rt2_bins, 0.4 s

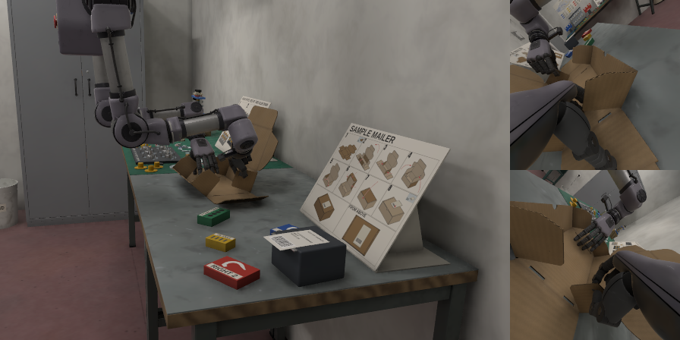R 449 -104 60, 35 21 -91, -5 98 21, 0, tips 14 39 105, 21 52 112, 5 45 62, -12 43 55, -28 40 51. L 365 122 15, 4 -2 -100, -5 100 -3, 96, tips 15 11 123, 26 -105 124, 5 -105 125, -16 -107 122, -39 -101 104. Base. Camera -48 -1474 420, 36 91 -23, 93 -36 3

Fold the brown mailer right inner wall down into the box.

0 116 128 117 128 128 128 255 128 127 130 128 128 128 128 128 128 128 128 128 128 128 128 128 128 128 128 128 128 27 128 128 128 128 128 128 128 127 129 128 128 128 128 128 128 128 128 128
